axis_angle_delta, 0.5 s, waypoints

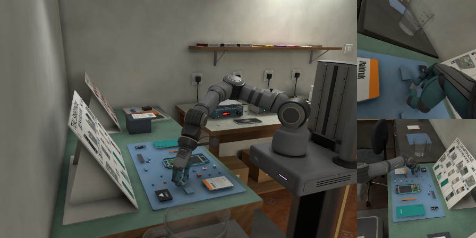R 551 81 14, 2 2 -100, 77 64 3, 5, tips 14 26 90, 15 50 92, 6 36 62. Base. Camera 804 749 452, -32 -90 -30, -94 33 1

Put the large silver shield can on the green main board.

position: -0.5 -4.7 1.6; rotation: -0.02 0.03 -1.00 13.2; gripper: 0.0; thumb: 0.1 0.3 -0.2; index: 0.1 -0.4 -0.2; middle: 0.0 0.0 -0.5
base: 0.0 0.0 0.0
